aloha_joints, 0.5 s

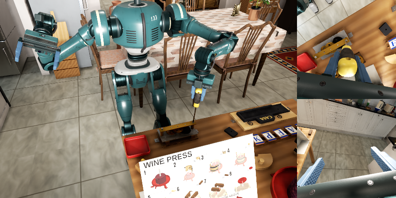R joints -1 60 50 132 -121 87 -5, 402 -468 474, 90 -17 -41, 3 -90 43, 110. L joints 78 36 -74 94 81 -100 14, 490 160 241, 0 1 -100, 67 75 0, 32. Torso joints 438. Base. Camera 1154 -261 816, -76 21 -61, 28 96 -1
[1.362, 0.621, -1.296, 1.635, 1.407, -1.739, 0.249, 0.29, -0.019, 1.053, 0.873, 2.309, -2.107, 1.519, -0.093, 1.00, 0.438, 0.000, 0.000, 0.000]

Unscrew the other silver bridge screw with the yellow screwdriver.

[1.325, 0.612, -1.251, 1.625, 1.387, -1.762, 1.287, 0.00, -0.019, 1.054, 0.872, 2.309, -2.108, 1.518, -0.092, 1.00, 0.438, 0.000, 0.000, 0.000]
